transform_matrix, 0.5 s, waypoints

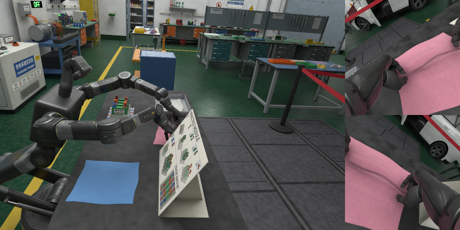R 701 -79 814, 1 7 -100, 99 -15 -1, 12, tips 15 27 123, 16 65 124, 6 43 74, -10 40 66, -22 40 59. L 728 113 812, -5 -24 -97, -99 14 1, 0, tips 17 -38 122, 18 -54 121, 7 -43 69, -10 -40 61, -21 -39 55. Base. Camera 570 -1164 1513, 10 89 -44, 99 -7 8
right matrix: 0.146 0.989 0.005 0.701 0.987 -0.146 0.073 -0.079 0.073 -0.005 -0.997 0.814; gripper: 0.012; thumb: 0.015 0.027 0.123; index: 0.016 0.065 0.124; middle: 0.006 0.043 0.074; ring: -0.010 0.040 0.066; little: -0.022 0.040 0.059
left matrix: -0.132 -0.990 -0.046 0.728 -0.961 0.139 -0.240 0.113 0.244 0.012 -0.970 0.812; gripper: 0.000; thumb: 0.017 -0.038 0.122; index: 0.018 -0.054 0.121; middle: 0.007 -0.043 0.069; ring: -0.010 -0.040 0.061; little: -0.021 -0.039 0.055
base: 0.000 0.000 0.000

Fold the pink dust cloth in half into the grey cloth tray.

right matrix: 0.147 0.989 -0.001 0.700 0.987 -0.146 0.070 -0.079 0.069 -0.011 -0.998 0.808; gripper: 0.004; thumb: 0.016 0.038 0.121; index: 0.017 0.057 0.122; middle: 0.006 0.044 0.072; ring: -0.010 0.040 0.064; little: -0.022 0.040 0.057
left matrix: -0.133 -0.990 -0.046 0.728 -0.961 0.140 -0.238 0.113 0.242 0.013 -0.970 0.807; gripper: 0.002; thumb: 0.015 -0.033 0.123; index: 0.016 -0.062 0.124; middle: 0.007 -0.044 0.068; ring: -0.009 -0.040 0.061; little: -0.021 -0.040 0.055
